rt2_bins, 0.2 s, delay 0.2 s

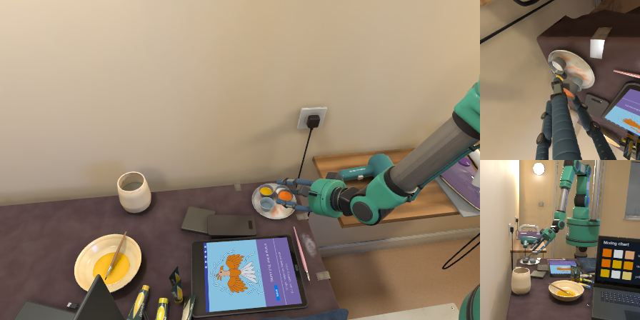R 509 494 89, 66 45 -60, -49 -34 -80, 53. Camera -96 777 880, 68 -15 -72, -16 -99 5

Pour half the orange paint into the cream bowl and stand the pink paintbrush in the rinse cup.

0 121 152 138 128 128 137 164
